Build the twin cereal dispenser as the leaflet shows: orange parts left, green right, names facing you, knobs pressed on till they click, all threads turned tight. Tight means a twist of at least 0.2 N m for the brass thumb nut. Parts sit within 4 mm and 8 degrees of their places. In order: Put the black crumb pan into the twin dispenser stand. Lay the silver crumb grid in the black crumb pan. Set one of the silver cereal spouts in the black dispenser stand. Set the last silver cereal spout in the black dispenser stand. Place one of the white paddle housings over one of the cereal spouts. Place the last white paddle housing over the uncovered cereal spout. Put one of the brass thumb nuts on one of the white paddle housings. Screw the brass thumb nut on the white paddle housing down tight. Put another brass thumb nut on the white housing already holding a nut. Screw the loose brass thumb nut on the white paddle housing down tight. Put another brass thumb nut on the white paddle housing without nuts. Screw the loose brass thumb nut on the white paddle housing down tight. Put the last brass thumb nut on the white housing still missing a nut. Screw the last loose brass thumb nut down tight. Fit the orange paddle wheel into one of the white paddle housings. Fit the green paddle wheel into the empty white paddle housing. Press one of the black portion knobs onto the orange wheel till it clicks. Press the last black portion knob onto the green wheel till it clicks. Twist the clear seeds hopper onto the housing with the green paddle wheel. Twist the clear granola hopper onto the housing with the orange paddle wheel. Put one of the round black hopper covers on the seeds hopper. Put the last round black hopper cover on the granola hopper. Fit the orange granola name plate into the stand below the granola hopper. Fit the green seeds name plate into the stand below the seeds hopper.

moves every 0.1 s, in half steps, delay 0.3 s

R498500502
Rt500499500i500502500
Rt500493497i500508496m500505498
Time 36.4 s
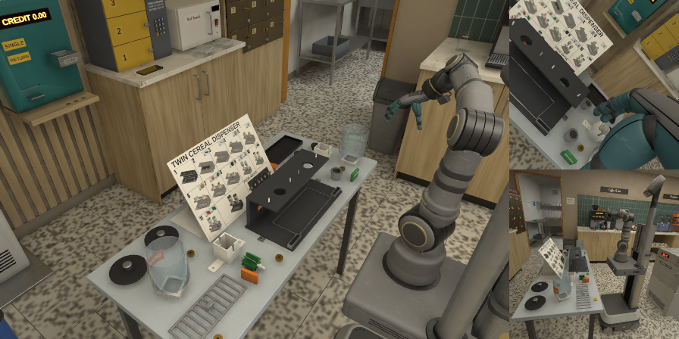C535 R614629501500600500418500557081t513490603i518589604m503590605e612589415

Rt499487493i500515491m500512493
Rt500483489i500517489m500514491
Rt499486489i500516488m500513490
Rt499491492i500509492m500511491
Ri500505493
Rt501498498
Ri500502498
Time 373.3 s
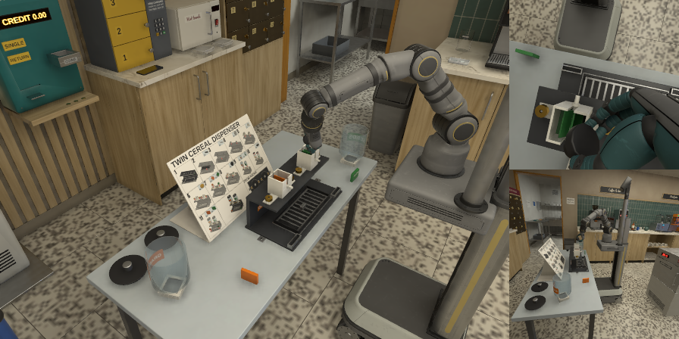C535 R543654510475545586537586466030t513518604i519561606m503559605e613582495

R503562393548440496500
R501562398546442494500e496560410
R492558412544446494500e497564420
R482550433536452497500
R470534473524468498500
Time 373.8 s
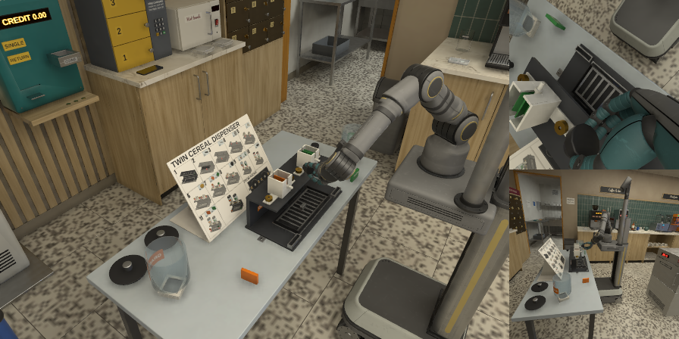C535 R543667485437515576544587520030t513518604i519561606m503559605e610593476

R462518505
R471506519t503518495i498485496m500497499
hold
hold
hold
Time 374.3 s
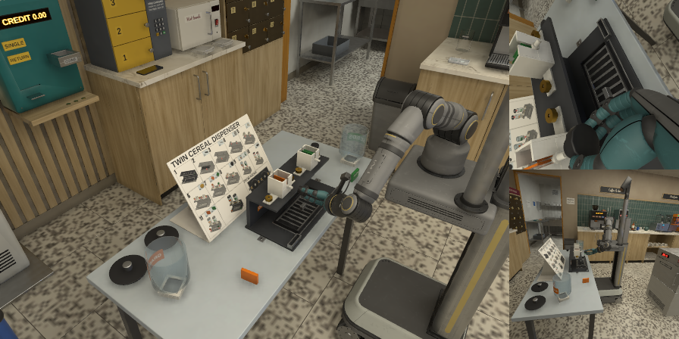C535 R536676475419502558537579549030t513518604i519561606m503559605e608603469

R496500502500498502500
R492502503500496502500
R490502503
R492500505
R493500507
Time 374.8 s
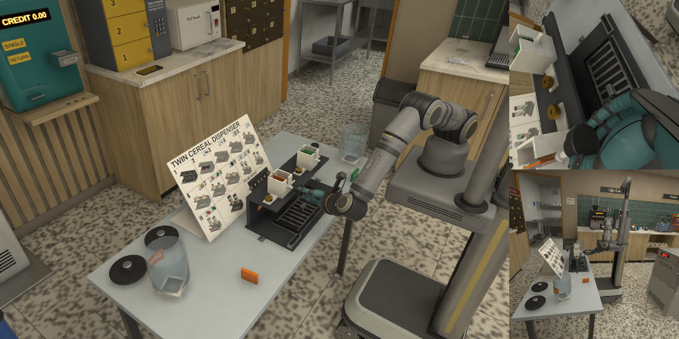C535 R535676475418502558536579549030t513518604i518561605m503559605e608603469

R493498509
R491498509
R491498509
hold
hold
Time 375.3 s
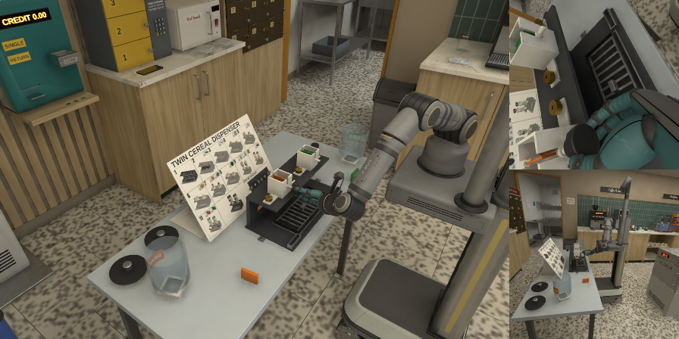C535 R533676476418502557536579549030t513518604i518561605m503559605e607603469

hold
R495500506t501522493i499483495m501495498
R491500509t503534486i499475491m501491497
R489500511t504538483i499472489m501489496
R489500511t505539482i499471488m500488496
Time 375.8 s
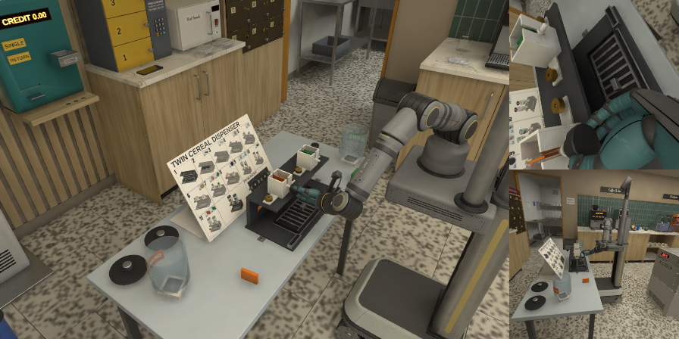C535 R532676477418502557535579549030t513518604i518561605m503559605e607604469

R487500511
R487500511
hold
hold
R495500508
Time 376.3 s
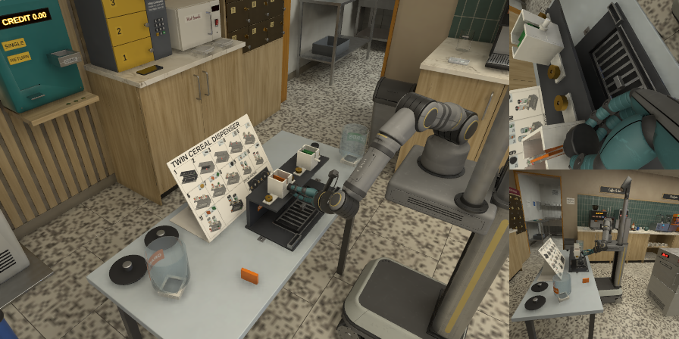C535 R530676478418502557535579549028t513518604i520560605m503558604e606604470

R499498506t504538483i497473490m501490497
R502498502
R506498499
R508500497t507536484i495474490
R510500495t509533487i494476491m501491497
Rt510526492i493481494m500494498
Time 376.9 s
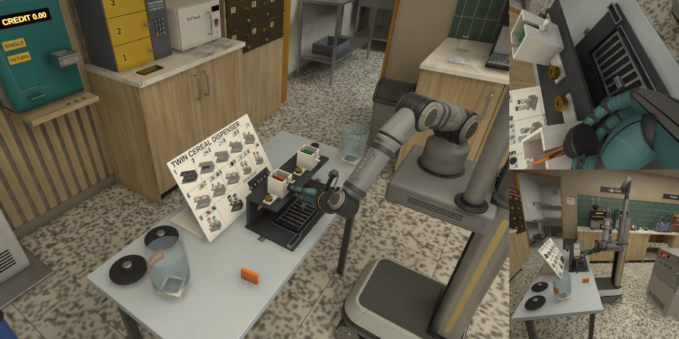C535 R531676478418502557536579549027t509519604i523559605m503558605e606604470

Rt510524493i493482494
Rt508527491i496479493
R504498500t506531489i498477493m501494498
Rt505534487i499476492m501494498
Rt504536484i499474490m501492497
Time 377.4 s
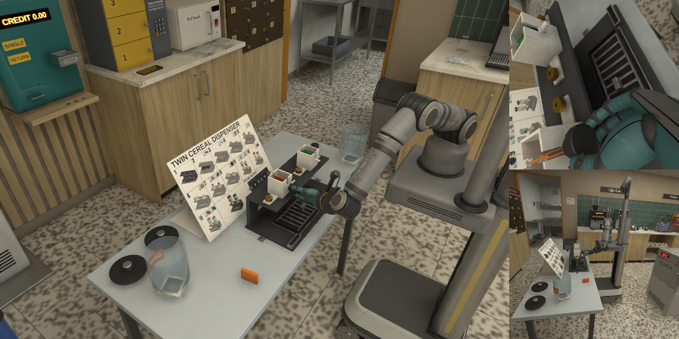C535 R531676477418502557536579549028t514518604i518561605m502557605e607604470

R502498502t504535485
R500500504t503532488i499476492m501493498
R498500504t501515497i500489498m501497499
Rt499500500i501500500m500501500
Rt500499500i500501500
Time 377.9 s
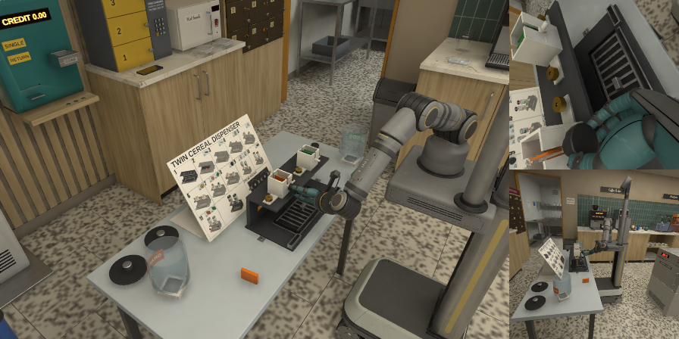C535 R531676477418502557536579549028t515519604i517561606m502557605e607604470

Rt500499500i500502500m500502500
Rt500499500i500502500m500502500
Rt500497500i500504500m500504500
Rt499491499i499508499m501509500
Rt499490499i499509499m501511500
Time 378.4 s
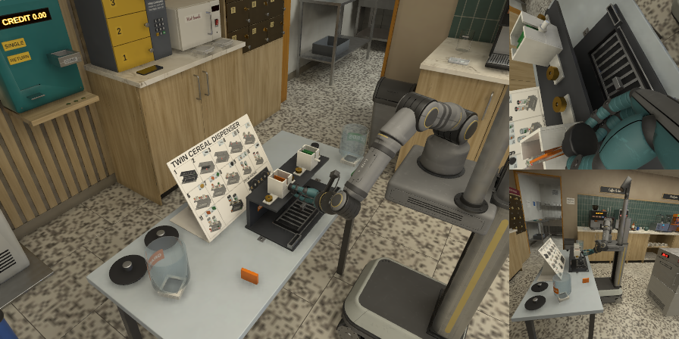C535 R531676478418502557536579549033t515516605i519564606m502559605e607604470

Rt499493500i499505500
Rt499497500i500501500
Rt499500500i500499500
hold
R512496495
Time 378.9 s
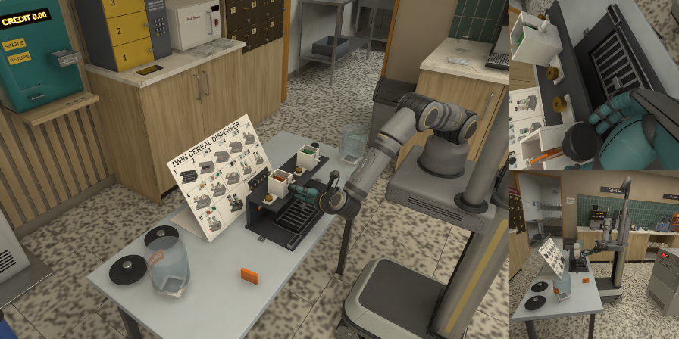C535 R531676478418502557536579549053t513506604i518572605m503571605e606604470

R527494484
R540494472
R546494470
R534496477
R519496490
hold
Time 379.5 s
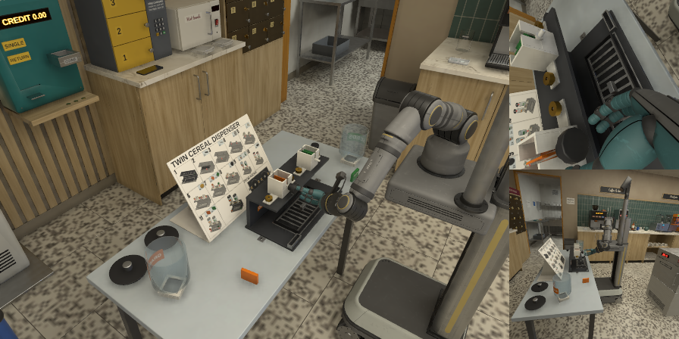C535 R537675473417502556535579549052t513507604i518572605m503571605e609602468

hold
R505480534491518517500i500501500m500501500
R509460563483536536500t500498500i500502500m500502500
R514446587476550548500
R514444591476552550500
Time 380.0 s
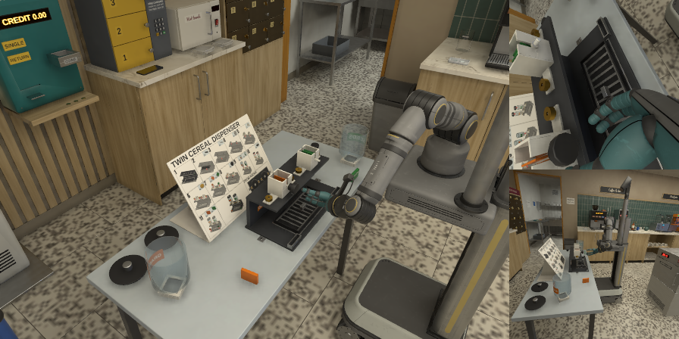C535 R540674473419500559535581548052t513507604i518572605m503571605e610600468

R512442591476552550500
R512442591476552550500
R512440593474552552500
R514440593474552550500
R512440595476552550500
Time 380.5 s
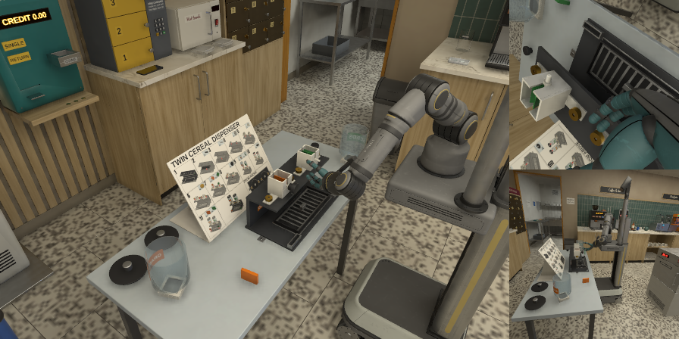C535 R543661494451488586513597521056t513505604i518573605m503573605e612591475

R512440593476552550500
R512440593476552550500
R512438595474552550500
R512438595474552550500
R512442595476552552500
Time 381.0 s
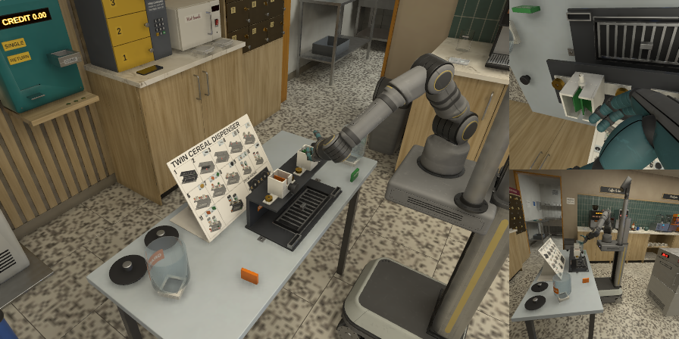C535 R548648515493495600478597503056t513505604i518573605m503573605e617581485

R514454595478552552500
R514470595482554552500
R514494591484554552500
R512514589488554551500
R511536585490554551500
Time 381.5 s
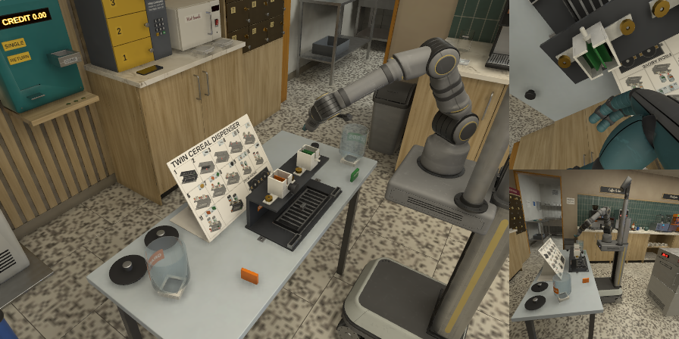C535 R552637536532519593441581504056t513505604i518573605m503573605e623575495

R513552585492556549500
R513564583494556549500
R515568583496556551500
R515570581496556551500
R515570581494558551500
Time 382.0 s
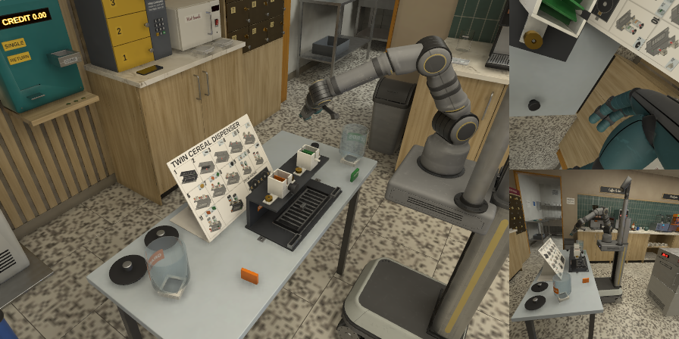C535 R556646555556543571421554530056t513505604i518573605m503573605e619577499

R515570583494558551500
R517570583496556551500
R519572583496556551500
R519572581496556551500
R521572580496558551500
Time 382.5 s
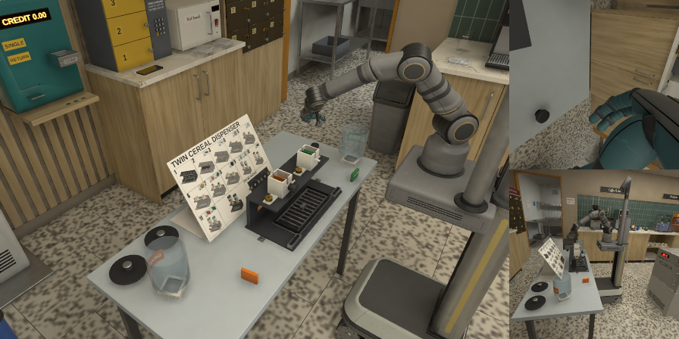C535 R559663572560568541428525565056t513505604i518573605m503573605e610584504

R521570580496556551500
R521570580496556551500
R521572580496556551500
R523574578496558551500
R523574578496558551500
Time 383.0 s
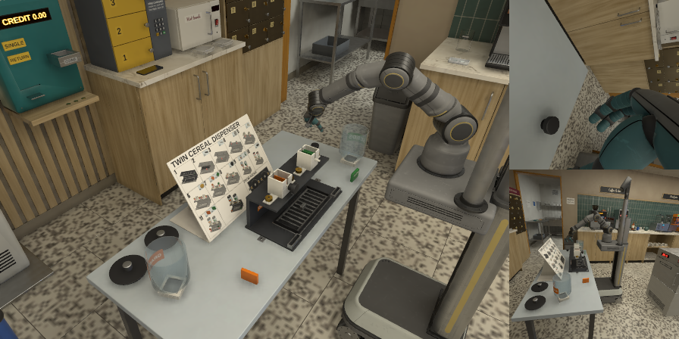C535 R563680589542590515459504591056t513505604i518573605m503573605e603593513

R523572578496556551500
R522568574496554549500
R514548551497536534500
hold
R500504504
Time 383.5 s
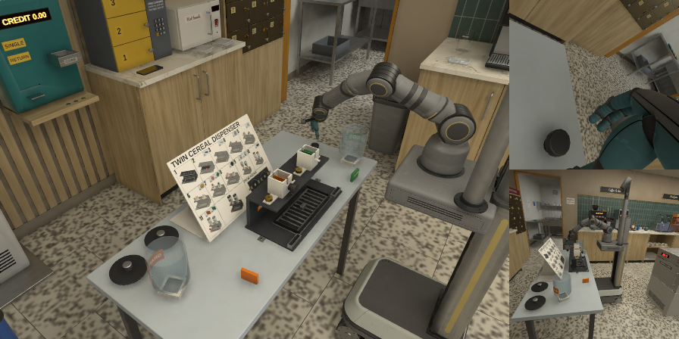C535 R567698607508600501503499600056t513505604i518573605m503573605e600605527

hold
hold
R502520500500500500500
R502540498
R502550498
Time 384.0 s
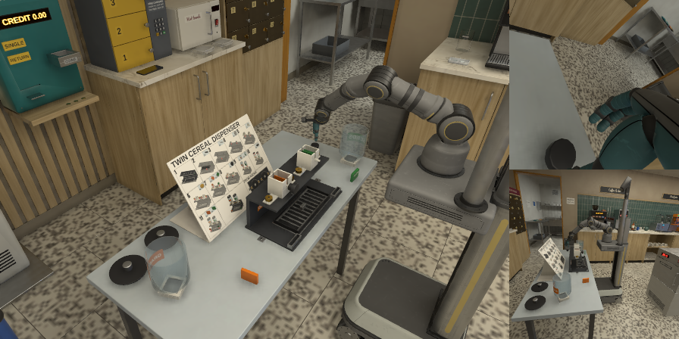C535 R568701609500600500510500599056t513505604i518573605m503573605e600607529

R502544500
R502538500
R500534500
R500524500
hold
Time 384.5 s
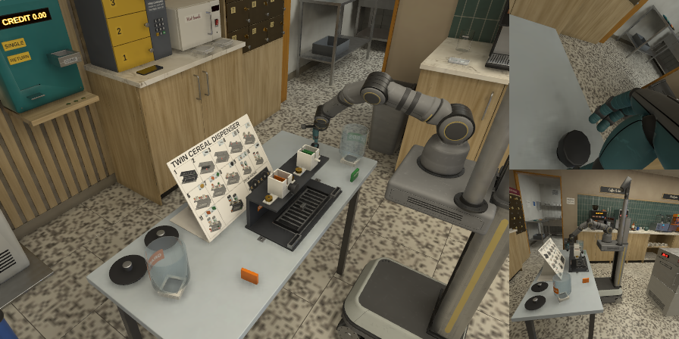C535 R568710609500600500510500599056t513505604i518573605m503573605e598614530

hold
Rt500504500i500497500m500497500
Rt500510500i500491500m500492500
Rt500513500i500488500m500488500
Rt500512500i500488500m500488500
Rt500510500i500489500m500489500
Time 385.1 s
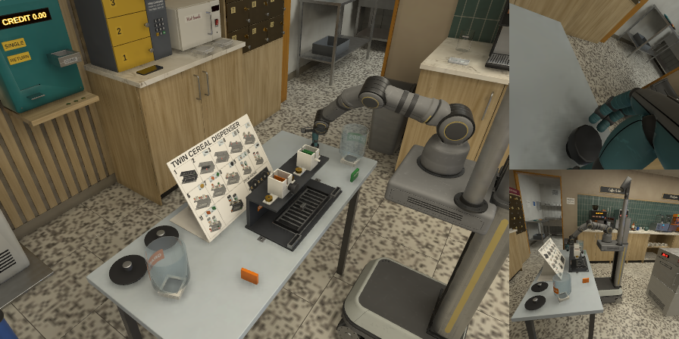C535 R568713609500600500510500599053t513507604i518572605m503572605e598616530

Rt500502500i500498500m500501500
Rt501510498i499495498m501501499
Rt502518495i499491497m501499498
R502498502i499489497m500496498
R502486502t502518495i500486497m500492498
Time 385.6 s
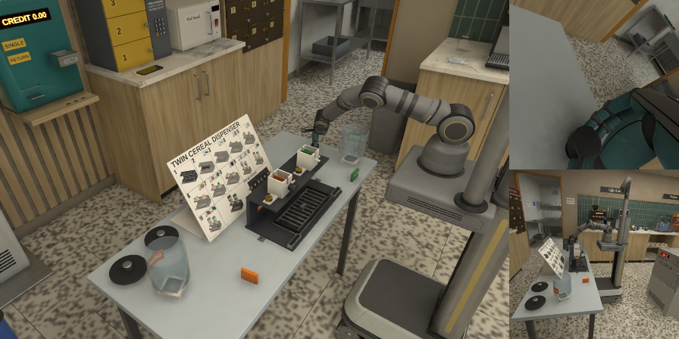C535 R568713609500600500510500599033t512515605i518561606m503561605e598616530

R502472500t501517496i500485497
R500452500
R500442500m500494499
R500454500
hold
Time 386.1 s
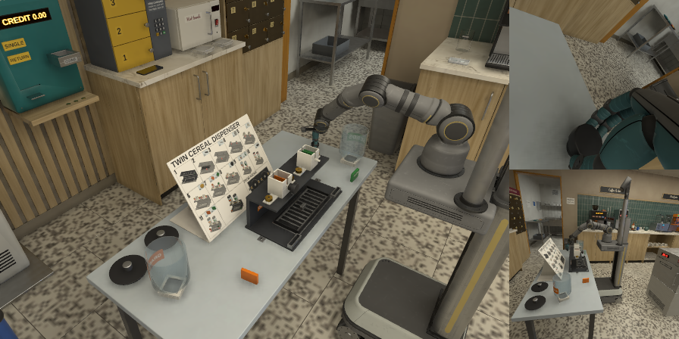C535 R568710609500600500510500599031t513518604i518561605m503561605e598613530

hold
hold
R497478484498482480500
R495456466495464462500
R492440453492450449500
